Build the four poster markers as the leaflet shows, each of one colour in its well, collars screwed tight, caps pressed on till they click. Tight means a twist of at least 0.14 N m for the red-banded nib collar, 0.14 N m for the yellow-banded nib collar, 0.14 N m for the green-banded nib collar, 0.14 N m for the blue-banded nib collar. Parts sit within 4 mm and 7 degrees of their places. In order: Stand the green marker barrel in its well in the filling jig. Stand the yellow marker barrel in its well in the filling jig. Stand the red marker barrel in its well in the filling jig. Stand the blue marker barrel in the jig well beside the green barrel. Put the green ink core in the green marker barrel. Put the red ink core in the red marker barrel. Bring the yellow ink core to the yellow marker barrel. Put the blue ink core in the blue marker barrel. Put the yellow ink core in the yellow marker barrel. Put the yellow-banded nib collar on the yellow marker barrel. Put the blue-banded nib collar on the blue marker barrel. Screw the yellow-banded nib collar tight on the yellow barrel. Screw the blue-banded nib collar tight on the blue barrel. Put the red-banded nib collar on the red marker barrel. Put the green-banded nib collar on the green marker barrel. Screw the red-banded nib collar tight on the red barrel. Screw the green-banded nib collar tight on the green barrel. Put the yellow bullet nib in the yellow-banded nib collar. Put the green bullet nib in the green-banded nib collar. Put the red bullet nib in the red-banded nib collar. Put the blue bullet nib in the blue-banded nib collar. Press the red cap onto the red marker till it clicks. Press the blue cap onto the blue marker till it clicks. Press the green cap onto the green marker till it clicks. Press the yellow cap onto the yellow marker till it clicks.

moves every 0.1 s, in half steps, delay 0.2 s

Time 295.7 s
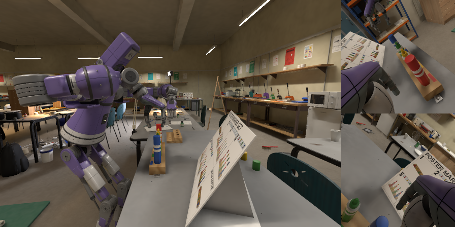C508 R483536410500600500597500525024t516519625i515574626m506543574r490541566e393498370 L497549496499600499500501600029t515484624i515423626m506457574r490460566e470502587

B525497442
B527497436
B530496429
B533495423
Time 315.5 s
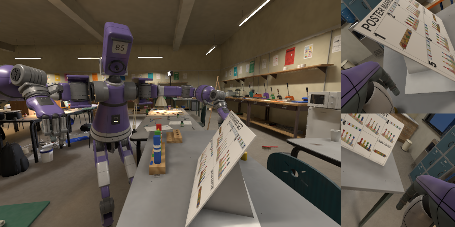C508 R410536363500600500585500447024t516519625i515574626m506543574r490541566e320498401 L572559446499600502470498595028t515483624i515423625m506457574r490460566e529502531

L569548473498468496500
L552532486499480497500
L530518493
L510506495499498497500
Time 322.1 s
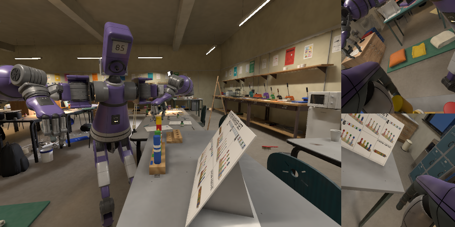C508 R410536363500600500585500447024t516519625i515574626m506543574r490541566e320498401 L482538453499600500587501549014t514474624i515434625m506455562r489457555e530499530

hold
L500500500i501508498m500500501r500500501
L498508499501500498500
L498518499504500498500
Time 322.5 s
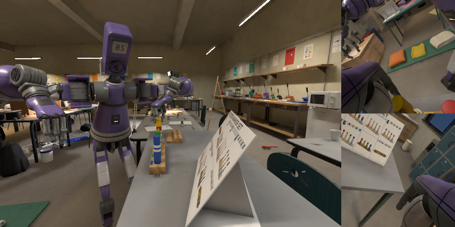C508 R410536363500600500585500447024t516519625i515574626m506543574r490541566e320498401 L482539453499600500588501548015t515474624i515433626m506455562r489457555e530499530

L497528501505500496500
L497532501505500496500
L497530501
L500524500500502500500
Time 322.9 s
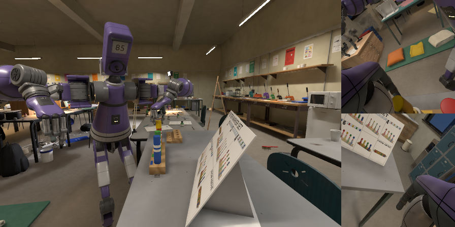C508 R410536363500600500585500447024t516519625i515574626m506543574r490541566e320498401 L481543453501600502588498548015t515475624i515433625m506455563r489457556e530500529

L500516500500510500500
L500510500500520500500
L500510500500526500500
L500510500500526500500
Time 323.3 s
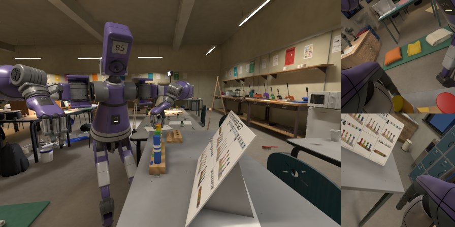C508 R410536363500600500585500447024t516519625i515574626m506543574r490541566e320498401 L481548453502600503589497545015t515475624i515433625m506455563r489457556e530502528

L500510500500526500500t502492498
L500508500501524498500
L500506500501516498500t501492498
hold
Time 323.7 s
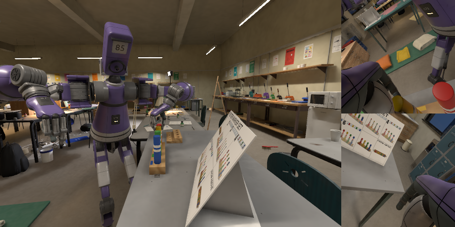C508 R410536363500600500585500447024t516519625i515574626m506543574r490541566e320498401 L481550453502600503596497527015t515475624i515434625m506455563r489457556e531503523

hold
L500508500t500490498i501509498
L500516500t500487497i501512497
L500520500t501485496i502513496
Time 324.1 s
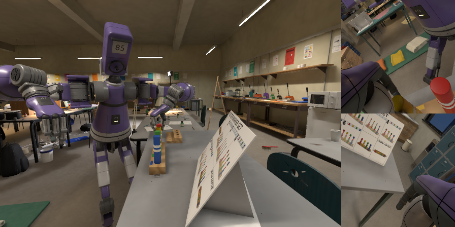C508 R410536363500600500585500447024t516519625i515574626m506543574r490541566e320498401 L481551453503600503598497520015t516475624i515434625m506455563r489457556e531504521

L501516498t501483495i503516495e500498500
L503502499t501481494i503518494
L503488499t501478493i503520493m500500499r500500499
L500488500t501476492i503523492
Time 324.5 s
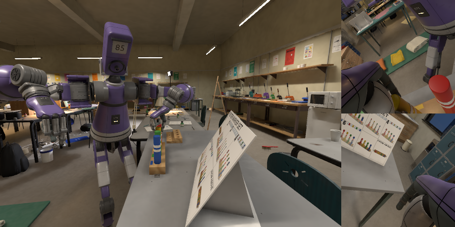C508 R410536364500600500585500447024t516519625i515574626m506543574r490541566e320498401 L481553453503600503598497520013t516473624i516435625m506455563r489457556e531504521

L500492500t500483495i502516495
Lt500489497i502511497
hold
L500500500t500491498i501508498
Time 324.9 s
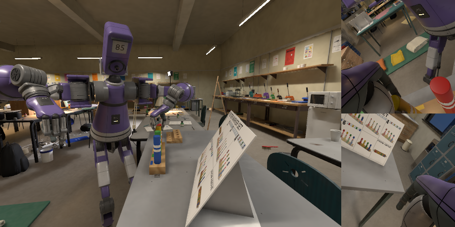C508 R410536363500600500585500447024t516519625i515574626m506543574r490541566e320498401 L481551453503600503598497520013t516473624i515435625m506455562r489457555e531503521

Lt500497499i500503499
Lt500500499i500499500
Lt500501500i500499500
Lt500501500i500499500
Lt500502500i500498500
Lt500505500i500495500m500501502r500501502
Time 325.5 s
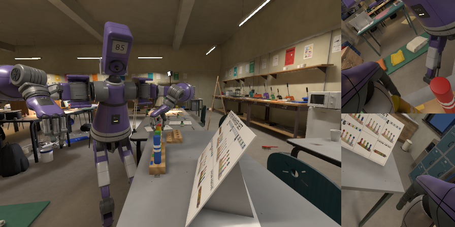C508 R410536363500600500585500447024t516519625i515574626m506543574r490541566e320498401 L481551453503600503598497521016t516475624i515433625m506455562r489457555e531503521

Lt500511500i500489500m500501505r500501505
Lt500513501i500486501m500501506
Lm500500506r501501505
Li500494500m500500506r501501505
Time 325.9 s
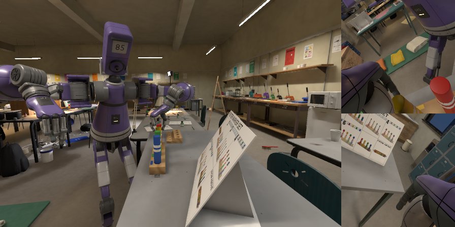C508 R410536363500600500585500447024t516519625i515574626m506543574r490541566e320498401 L481551453503600503598497521024t516480624i515427625m506456565r489458558e531503521

Lm500500505r500501504
Lr500501503
hold
hold
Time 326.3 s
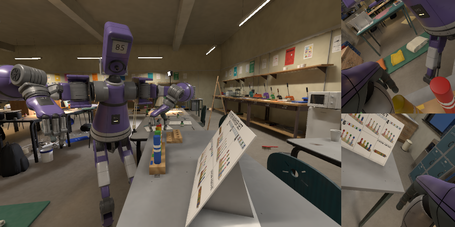C508 R410536363500600500585500447024t516519625i515574626m506543574r490541566e320498401 L481551453503600503598497521039t516490625i515416625m506456573r490459564e531503521

Lt499500500
L500496500
L500476500
L502454501500498500500
L512428500500484500500
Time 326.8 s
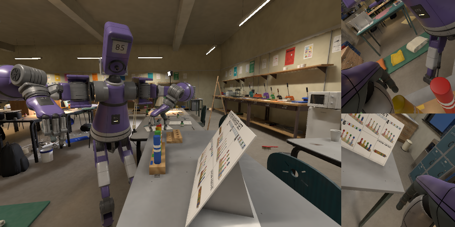C508 R410536363500600500585500447024t516519625i515574626m506543574r490541566e320498401 L481550453503600503598497521039t515490625i515416625m506456574r490460566e531503521

L523412501500468500500
L540404500500452500500
L557406501498442499500
L567424503497436501500
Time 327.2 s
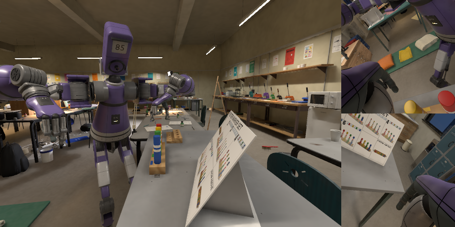C508 R410536363500600500585500447024t516519625i515574626m506543574r490541566e320498401 L485534453503600503593496536039t515490625i515416625m506456574r490460566e531499524

L572444503497432501500
L570474502498434499500
L570500502498434499500
L570528502498434499500
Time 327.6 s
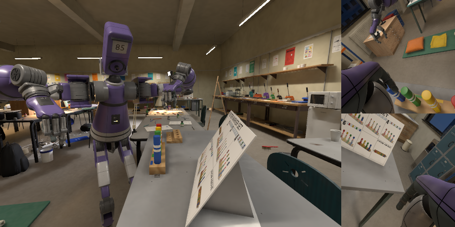C508 R410536363500600500585500447024t516519625i515574626m506543574r490541566e320498401 L500519453501600502565498576039t515490625i515416625m506456574r490460566e528495536

L570550502497436501500
L567572503497438501500
L563582502498442499500
L551568502498456499500
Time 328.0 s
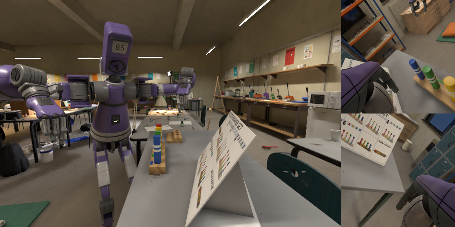C508 R410536363500600500585500447024t516519625i515574626m506543574r490541566e320498401 L515526454499600501520499598039t515490625i515416625m506456574r490460566e524497546

L539548501498472499500
L522526502498486499500e497506508
Le501506503
L500500500
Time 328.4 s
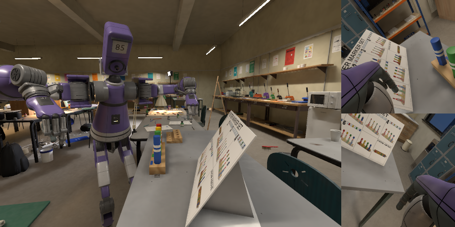C508 R410536363500600500585500447024t516519625i515574626m506543574r490541566e320498401 L525539454499600500492500600039t515490625i515416625m506456574r490460566e521497552

hold
hold
hold
hold
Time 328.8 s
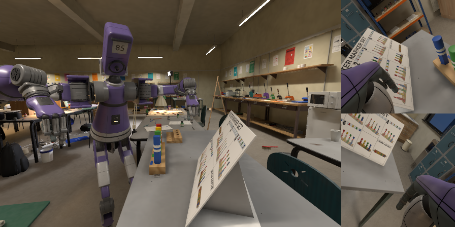C508 R410536363500600500585500447024t516519625i515574626m506543574r490541566e320499401 L525539454499600500491500600039t515490625i515416625m506456574r490460566e520498552

hold
hold
hold
hold
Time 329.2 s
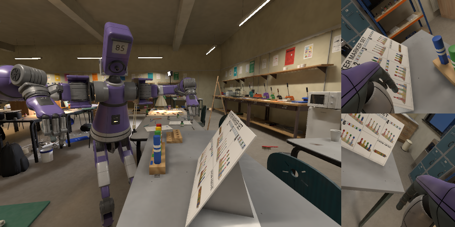C508 R410536363500600500585500447024t516519625i515574626m506543574r490541566e320499401 L525539454499600500491500600039t515490625i515416625m506456574r490460566e520498552

hold
hold
hold
hold
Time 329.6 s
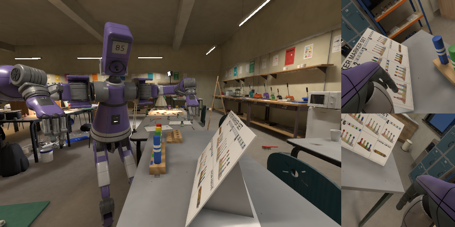C508 R410536363500600500585500447024t516519625i515574626m506543574r490541566e320499401 L525539454499600500491500600039t515490625i515416625m506456574r490460566e520498552

done
